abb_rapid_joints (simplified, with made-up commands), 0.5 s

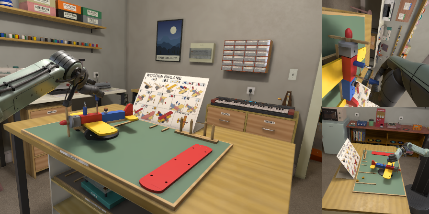R joints 47 -5 117 32 -49 -103, 510 -361 186, 42 -79 -45, 89 46 2, 3, tips 22 39 129, 24 69 131, 8 53 80, -14 50 71. Torso joints 755. Base. Camera -340 -254 332, 89 -41 -22, -41 -91 5
MoveAbsJ [47.1,-4.6,116.8,31.9,-49.2,-103.4], v10, fine, tool0;
g_MoveTo 2.8;
Set_thumb [22.2,39.1,128.6];
Set_index [24.3,68.7,131.3];
Set_middle [8.1,53.4,80.3];
Set_ring [-13.6,50.0,70.8];
Set_torso [755.1];
Set_base [0.0,0.0,0.0];

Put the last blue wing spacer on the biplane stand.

MoveAbsJ [46.7,-4.9,115.6,31.6,-48.0,-104.1], v30, fine, tool0;
g_MoveTo 0.0;
Set_thumb [23.0,42.6,127.5];
Set_index [24.6,65.4,129.9];
Set_middle [8.1,53.4,80.5];
Set_ring [-13.7,50.2,70.6];
Set_base [0.2,0.0,0.0];
